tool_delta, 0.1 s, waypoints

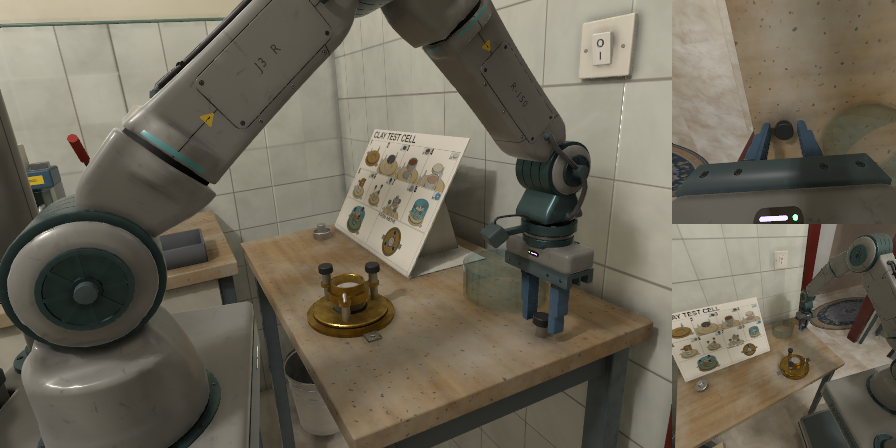R 274 341 552, 0 100 0, -36 0 93, 37. Base. Camera 372, -3 30 96, 100 9 0

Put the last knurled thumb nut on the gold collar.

R500500499500500502484 B501500500
